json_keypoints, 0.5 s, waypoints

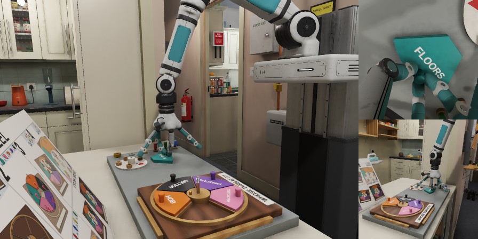R 515 -159 52, 0 0 -100, -6 -100 0, 13, tips 0 -15 147, 113 -36 129, 9 12 147, -8 11 147, -113 -37 129. Base. Camera 827 670 319, -39 -90 -16, -92 40 -3
{"arm": {"points": [515.6, -159.5, 172.0, 516.3, -142.9, 52.0, 514.2, -176.0, 52.0], "thumb": [0.0, -15.0, 146.9], "index": [112.5, -36.4, 129.1], "middle": [8.6, 12.0, 147.3], "ring": [-8.0, 11.4, 147.0], "little": [-112.9, -36.6, 129.1]}, "base": [0.0, 0.0, 0.000]}

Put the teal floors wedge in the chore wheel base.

{"arm": {"points": [515.8, -159.5, 171.8, 516.5, -149.6, 51.8, 515.2, -169.6, 51.8], "thumb": [0.0, -4.7, 142.5], "index": [110.0, -35.9, 131.6], "middle": [2.3, 3.5, 142.9], "ring": [-2.5, 3.6, 142.6], "little": [-109.9, -36.1, 131.6]}, "base": [0.0, -0.2, 0.000]}
